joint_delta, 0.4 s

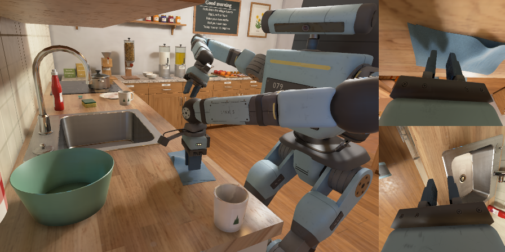R joints 128 66 -124 141 -107 54 -9, 451 -249 189, 52 29 -80, 85 -9 52, 26. L joints 93 22 -105 95 92 -76 63, 585 67 33, -1 0 -100, -15 -99 0, 24. Torso joints 281. Camera 898 666 396, -42 -85 -33, -90 43 4

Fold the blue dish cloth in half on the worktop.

R499500498501495499502500 L484504496469491509466495 T502
